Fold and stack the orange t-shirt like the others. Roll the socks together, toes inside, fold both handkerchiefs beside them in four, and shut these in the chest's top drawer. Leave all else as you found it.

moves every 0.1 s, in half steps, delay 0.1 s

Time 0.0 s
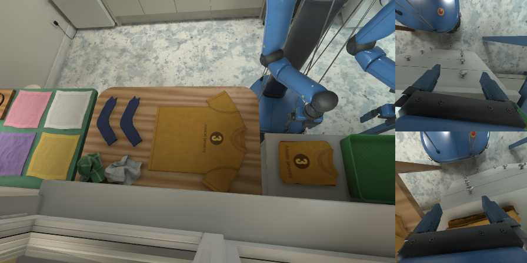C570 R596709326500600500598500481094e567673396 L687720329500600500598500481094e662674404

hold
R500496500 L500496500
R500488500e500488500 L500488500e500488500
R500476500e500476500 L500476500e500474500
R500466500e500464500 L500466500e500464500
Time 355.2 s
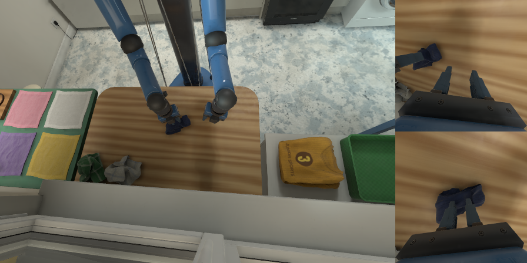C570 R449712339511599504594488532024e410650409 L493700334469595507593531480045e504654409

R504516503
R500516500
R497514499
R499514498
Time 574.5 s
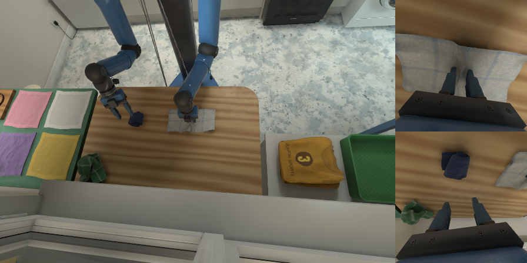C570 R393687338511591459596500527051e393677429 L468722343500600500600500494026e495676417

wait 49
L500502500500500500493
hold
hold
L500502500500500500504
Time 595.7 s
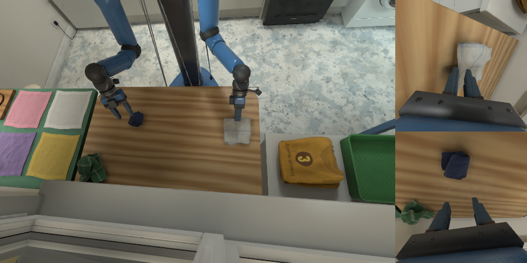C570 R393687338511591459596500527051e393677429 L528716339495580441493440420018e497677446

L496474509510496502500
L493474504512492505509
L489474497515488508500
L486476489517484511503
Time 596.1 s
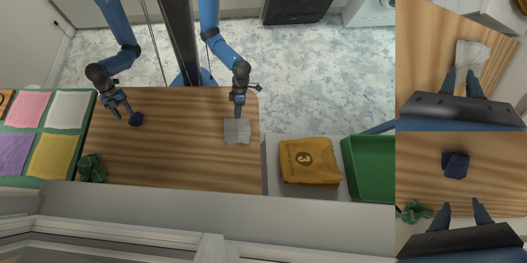C570 R393687338511591459596500527051e393677429 L528710342495584446497446416027e498677444

L485476483518482513500
L484474481520482512504
L482474482520482512500
L482474482518480513503
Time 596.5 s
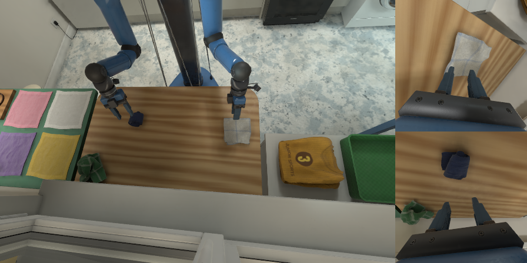C570 R393687338511591459596500527051e393677429 L524705338494591458512459410034e502678434

L482476482519480515500
L482476482518482513500
L484478486517486511500
L487482489514488511503
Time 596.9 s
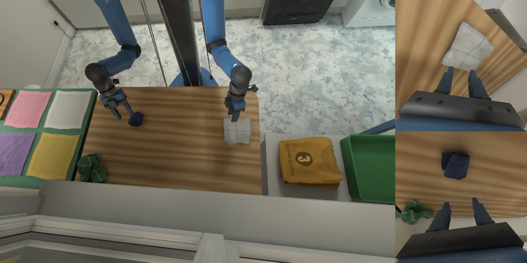C570 R393687338511591459596500527051e393677429 L520699335490595470529474408037e506677422

L490486489510490506500
L492490493506494504500
L496494497
hold
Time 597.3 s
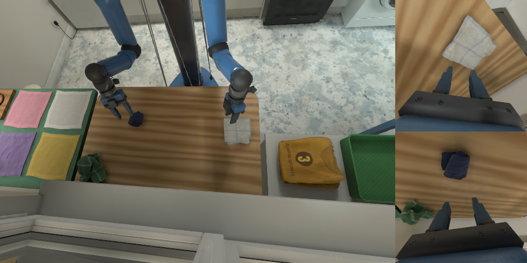C570 R393687338511591459596500527051e393677429 L518696332487597477537483409040e507675415

hold
R494502496500502500500
R485504488502504499500
R470504477502508499500
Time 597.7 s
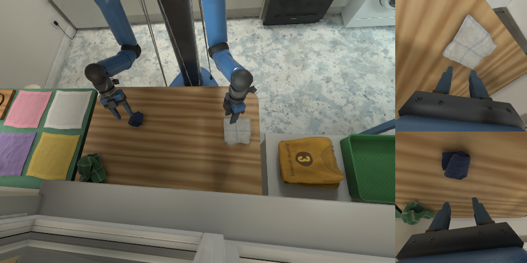C570 R392688338511591459597500526051e393677429 L518696332487596477537483409040e507675415

R457506468503510501497
R443508459503514501500
R435510452503516501500
R432510452503516501500
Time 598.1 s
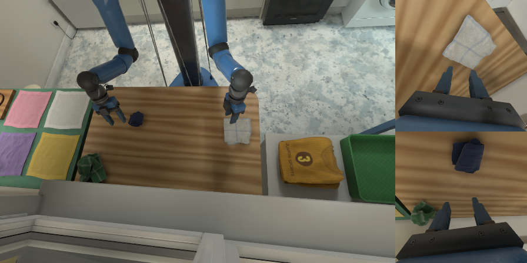C570 R381689330508592461599499517048e391675423 L518696332487596477537483409040e507675415

R432510452503516501500
R431510450503518501500
R432512452503518501500
R432512452503516501500
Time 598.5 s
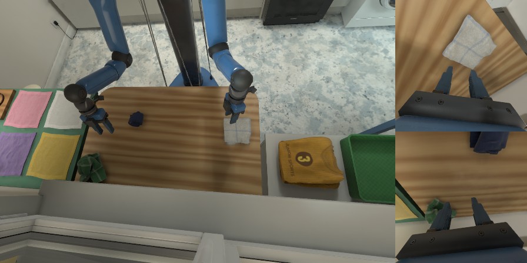C570 R366692319503593462600499504048e386672412 L518696332487596477537483409040e507675415

R432510452503516501500
R431508450503518501500
R432510452503518501500
R441510459501514502500
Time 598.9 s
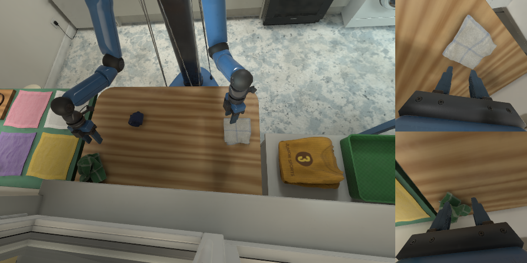C570 R351695308498594465600499492048e379666401 L518696332487596477537483409040e507675415

R451506467501512502497
R468504476501508502497
R481502485501504502500
R493500495
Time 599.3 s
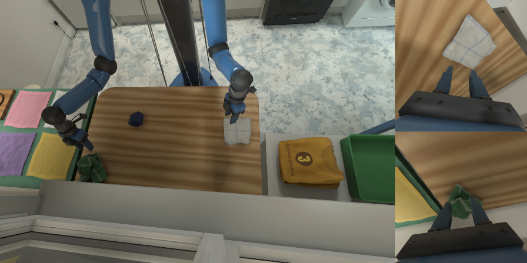C570 R341696302495594466599500484045e374660394 L518696332487596477537483409040e507675415

R497498499
hold
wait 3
R500504500
R499512498502500499500
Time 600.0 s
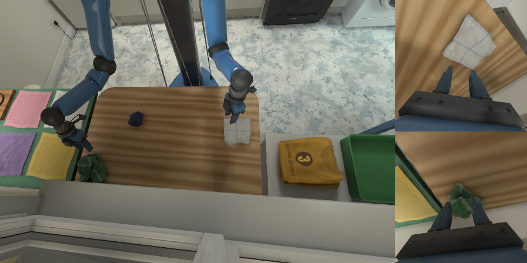C570 R341696301494594466599500484045e374659393 L518696332487596477537483409040e507675415

R499524498504500498500
R497532499506498499500
R496544500509498500500
R495550496509498500500
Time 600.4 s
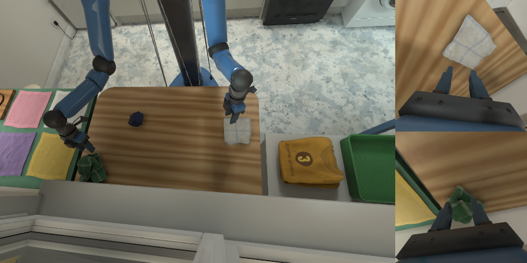C570 R340701301495595469599500484045e373658392 L518696332487596477537483409040e507675415

R495554496508496498500
R496550497508496498500
R497540499
R498528496
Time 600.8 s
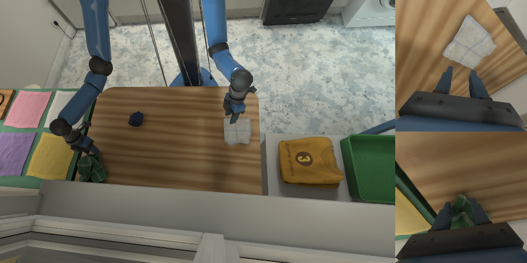C570 R339713300497597476599500487045e372655388 L518696332487596477537483409040e507675415

R499524498
R501520497
R501518497
R501516497
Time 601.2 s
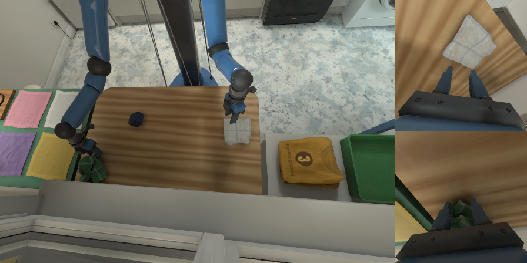C570 R339719299497597476599500487045e371654387 L518696332487596477537483409040e507675415

R500510500
R500504500
R500502500
hold
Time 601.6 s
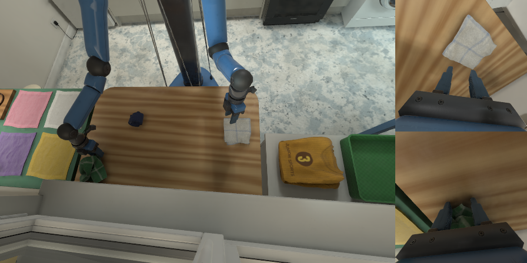C570 R339721299497597476599500487045e371654387 L518696332487596477537483409040e507675415

hold
R500500500500500500492
hold
hold
hold
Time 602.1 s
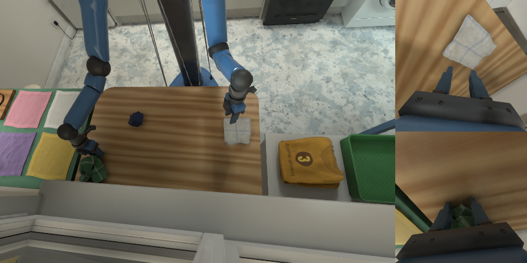C570 R339721299497597476599500487044e371653386 L518696332487596477537483409040e507675415

hold
hold
R500500500500500500491
hold
hold
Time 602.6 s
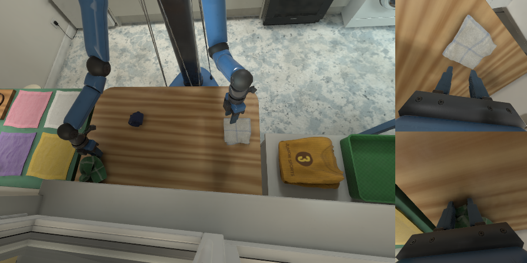C570 R339721299497597476599500487028e371653386 L518696332487596477537483409040e507675415

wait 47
R500500500500500500490
hold
hold
hold
hold
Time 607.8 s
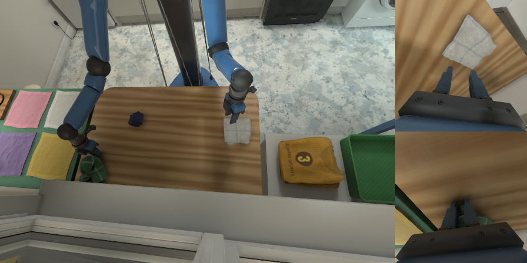C570 R339721299497597476599500487018e371653386 L518696332487596477537483409040e507675415

hold
R500500500500500500492
hold
R500500500500500500497
hold
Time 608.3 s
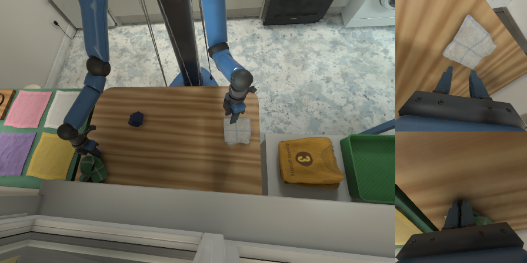C570 R339721299497597476599500487006e371653386 L518696332487596477537483409040e507675415

R499502503500500500503
R499502503500500500495
hold
hold
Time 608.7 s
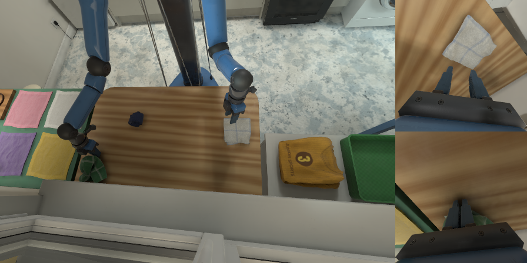C570 R339721299497597476599500487008e371654387 L518696332487596477537483409040e507675415

hold
hold
hold
R500502500
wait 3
R501494502
R502484504498500501500
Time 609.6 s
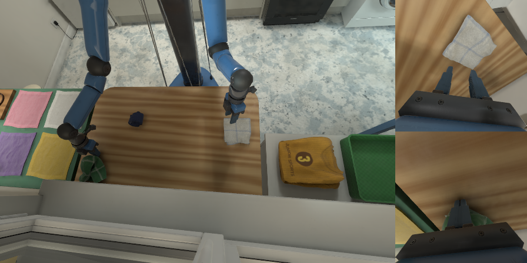C570 R339721299497597476599500487002e371654387 L518696332487596477537483409040e507675415

R504470503494498501500
R505462504491498500500
R505454504489498501500
R507450505489496501500
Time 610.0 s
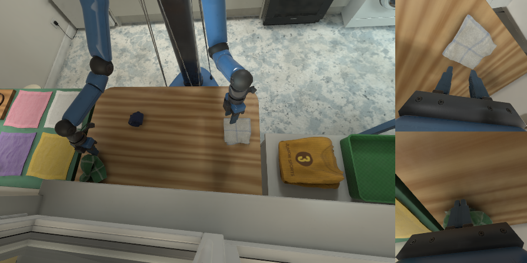C570 R340715300497596472599500488002e373657390 L518696332487597477537483409040e507675415

R507446505487496500500
R508444507487496500500
R513442507487496500500 L496498500
R516438505487494500500 L494496501499498503500
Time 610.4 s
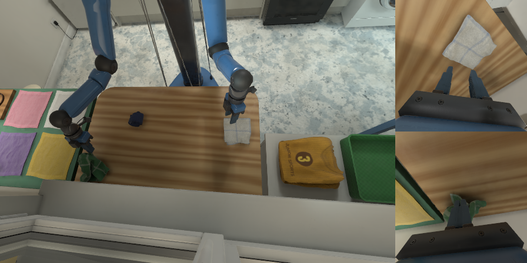C570 R341704301497593463600500490002e374661396 L518696332487596477537483409040e507675415

R525434505485492501500 L490492503499498507500
R531430504482490500500 L488490504498498510500
R536428504481490498500 L486488503499498512500
R538424503483490498500 L482488505499498512500
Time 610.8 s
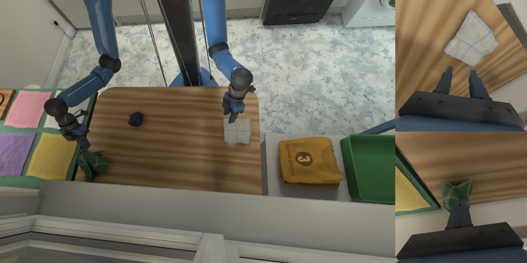C570 R347689302498588452600500496002e377665400 L516694333483596476539484409040e508675415

R540424504483488498500 L481486503497498513500
R540424504481488498500 L481488503497498513500
R540426504481490498500 L481488503499498512500
R541426506483490498500 L482486505499498512500
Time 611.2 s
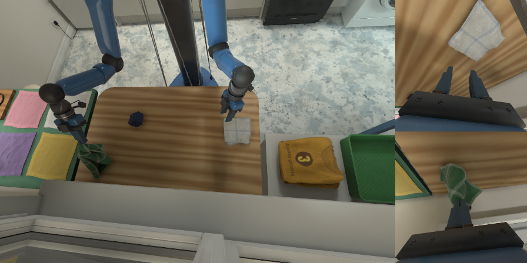C570 R355673303504580440600499504002e378666402 L512692333475593475542487410040e508676415

R541424506481488498500 L484486504497498513500
R540424504481488498500 L482488505498498514500
R543428505481488498500 L481488503500498513500
R548434507484488499500 L479486504499498512500
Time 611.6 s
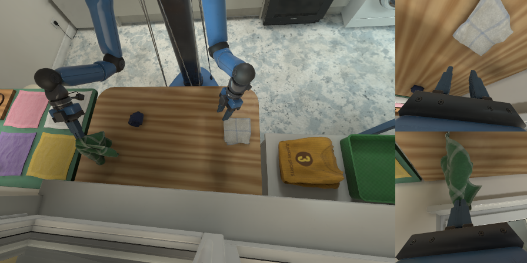C570 R364656304510571430599499513002e379666402 L508689334466590473544490411040e508676416

R557446507487488497500 L478488505497498513500
R567456508492486497500 L474490507497498513500
R574466509495484498500 L471490506498498510500
R579472509495484498500 L469488505497498511500
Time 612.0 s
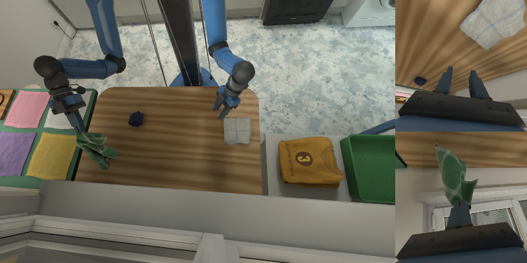C570 R377644306517564425598500522002e382666401 L503687335459587472547494412040e507676418

R582476510495484498500 L470490507497498513500
R582476510495484498500 L470490507499498512500
R583476509496484497500 L470490507497498511500
R583476509496484497500 L470490507497498511500
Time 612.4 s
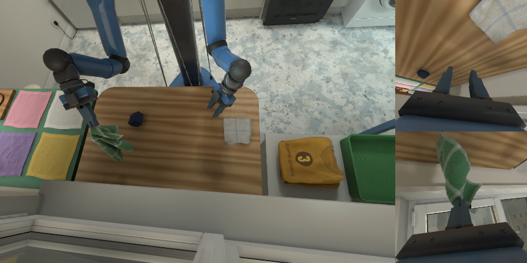C570 R394638308526561425594500533002e387666399 L496684336452583470548496413040e506677420

R580476511495484498500 L470490507497500513500
R575476511495484498500 L471490506497500513500
R567480508496484497500 L476492506498498510500
R557484507496486497500 L479492504499498507500
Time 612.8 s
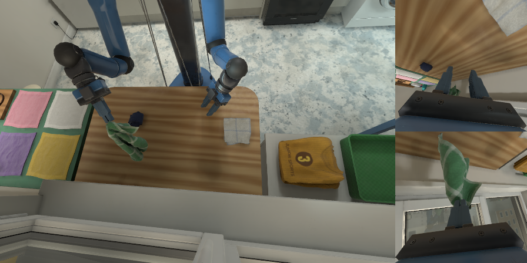C570 R412633309536558427590500544002e393665397 L490682338446577468549499413040e505677424

R546488506 L483494502498500505500
R531490504499496498500 L487496502
R517494502500496500500 L495498503499500503500
hold
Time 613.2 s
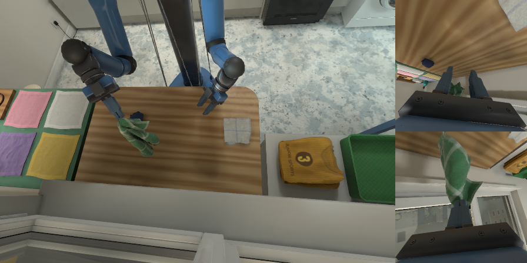C570 R422630311541556428587500550002e396664396 L486681338443575467550500413040e504677425

hold
hold
hold
hold
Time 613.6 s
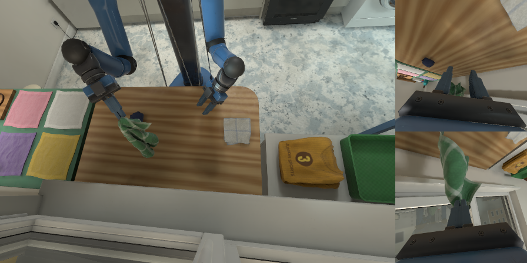C570 R423630311542556429586500551002e397664396 L486681339442574467550500413040e504677426

hold
hold
hold
hold
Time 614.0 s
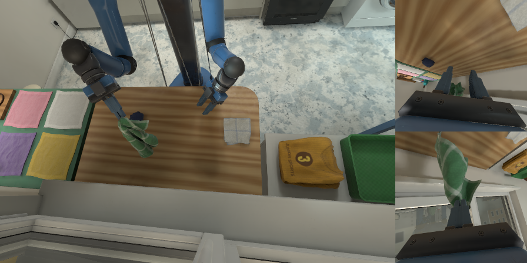C570 R423630311542556429586500551002e397664396 L486681339442574467550500413040e504677426

hold
hold
hold
hold
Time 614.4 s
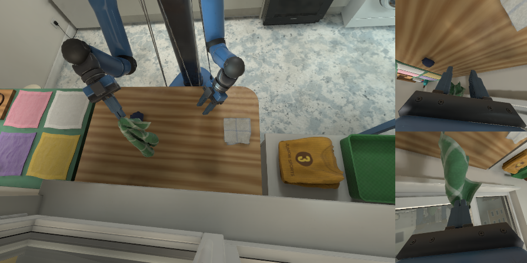C570 R423630311542556429586500551002e397664396 L486681339442574467550500413040e504677426

hold
hold
hold
hold
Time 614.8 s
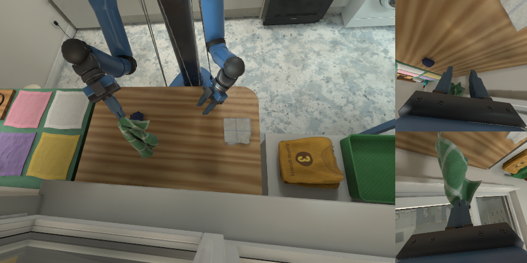C570 R423630311542556429586500551002e397664396 L486681339442574467550500413040e504677426

hold
hold
hold
hold
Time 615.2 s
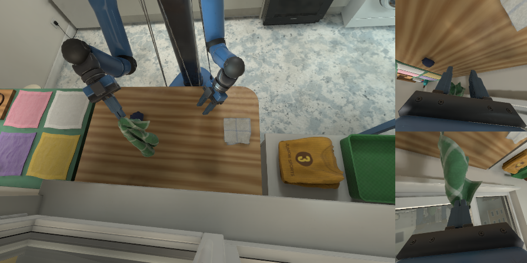C570 R423630311542556429586500551002e397664396 L486681339442574467550500413040e504677426

hold
hold
hold
hold
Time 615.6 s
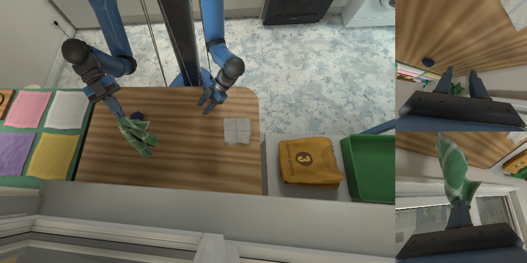C570 R423630311542556429586500551002e397664396 L486681339442574467550500413040e504677426

hold
hold
hold
hold
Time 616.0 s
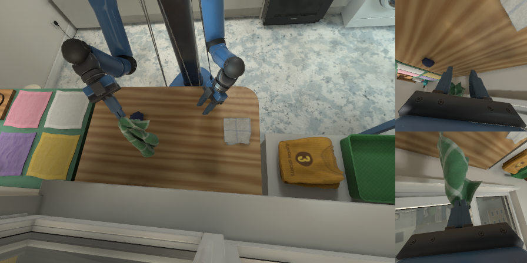C570 R423630311542556429586500551002e397664396 L486681339442574467550500413040e504677426

hold
hold
hold
hold
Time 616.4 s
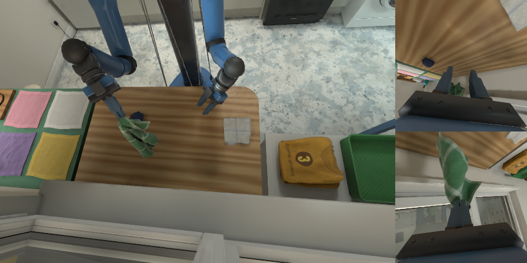C570 R423630311542556429586500551002e397664396 L486681339442574467550500413040e504677426

hold
hold
hold
R501502502 L498498501
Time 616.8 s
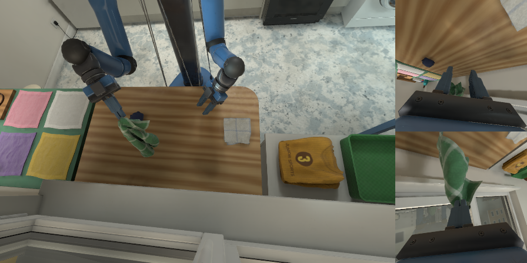C570 R423630311542556429586500551002e397664396 L486681339442574467550500413040e504677426

R503508501 L498498501500500500506
R505514502504500503500 L499498503499500503500
R508520503506500504500 L499498503497500504511
R513528503506500504500 L501496502496500505500
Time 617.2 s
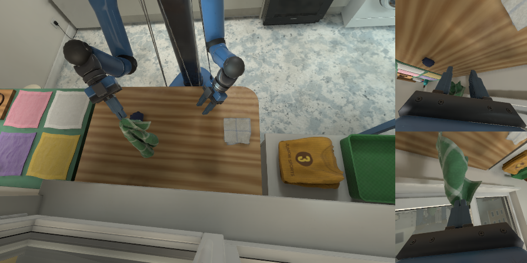C570 R424632311542557429586500551002e397665397 L485681339441574466550500413040e504677426

R513534503507500505500 L499496503496500506515
R513534504507500505500 L497496504496502506500
R513534503509500504500 L499496503496502506506
R514534502509500504500 L499496503496500506500
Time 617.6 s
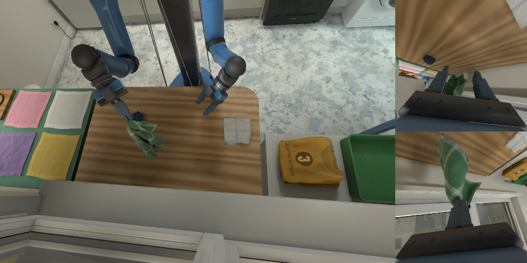C570 R426639311539562432586500551002e399666399 L485680339438570465550500413057e504678428

R515534503509500504500 L499496503498500505506
R513534504507500505500 L497496504498500505500
R513536503507500505500 L497496504496500506506
R513534503507500505500 L497496504496500506500
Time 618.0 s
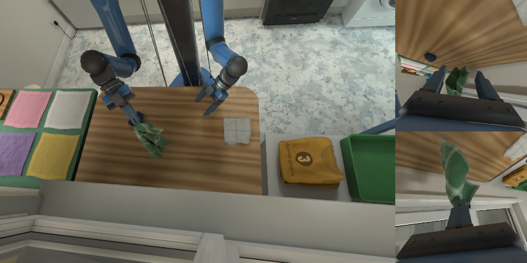C570 R429646312537568437586500550002e401667401 L485679340435567464549501413069e504678429

R513532503509500504500 L499496503496502505504
R511528503506500504500 L499496503496502505500
R511524503506498504500
R508516503 L498498501499500503500
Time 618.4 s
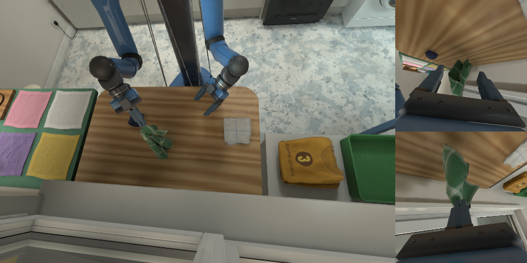C570 R432654312535573441586500550002e402668402 L485679341432563462549500413079e503678431

R503508501503500501500 L500498500499500503500
R500504500 L501500502
hold
hold
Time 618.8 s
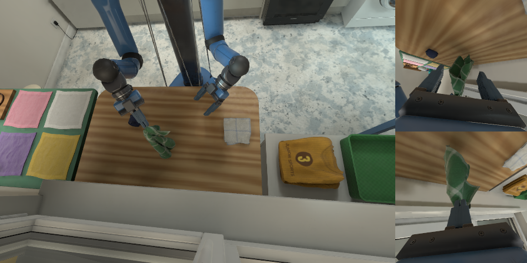C570 R433656312534575443586499551002e402668403 L485678341431562462549500413079e503678431

hold
hold
hold
hold
